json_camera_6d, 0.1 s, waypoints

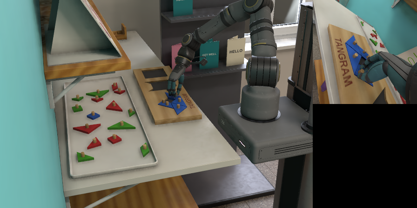R 80 -44 1668, 1 91 42, -69 31 -66, 10, tips 12 28 104, 20 52 105, 5 49 105. Base. Camera 736, -3 -90 -44
{"arm": {"position": [0.080, -0.044, 1.668], "rotation": [0.725, 0.284, -0.627, -0.688, 0.309, -0.656], "gripper": 0.010, "thumb": [0.012, 0.028, 0.104], "index": [0.020, 0.052, 0.105], "middle": [0.005, 0.049, 0.105]}, "base": [0.000, 0.000, 0.000]}

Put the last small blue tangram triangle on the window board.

{"arm": {"position": [0.080, -0.051, 1.666], "rotation": [0.725, 0.285, -0.627, -0.688, 0.309, -0.656], "gripper": 0.019, "thumb": [0.012, 0.022, 0.104], "index": [0.020, 0.058, 0.105], "middle": [0.005, 0.056, 0.105]}, "base": [0.000, 0.001, 0.000]}
